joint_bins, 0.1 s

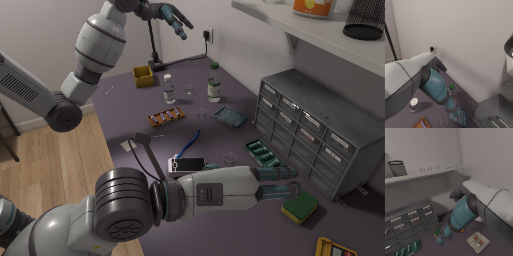R joints 6 1 6 135 4 -53 46, 610 -223 299, 70 41 -59, 68 -63 37, 119, tips 21 -14 152, 30 130 154, 6 130 155. L joints 27 15 22 121 13 -86 68, 679 443 348, 64 -41 -65, -46 -88 11, 85, tips 21 14 152, 22 -129 153, 9 -55 93. Torso joints 547. Camera 412 -498 703, 21 73 -65, 95 -31 -3

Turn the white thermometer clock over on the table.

128 128 128 128 128 128 128 255 128 128 128 128 128 128 128 128 128 128 130 128 128 133 126 125 177 128 128 128 128 135 130 128 128 128 128
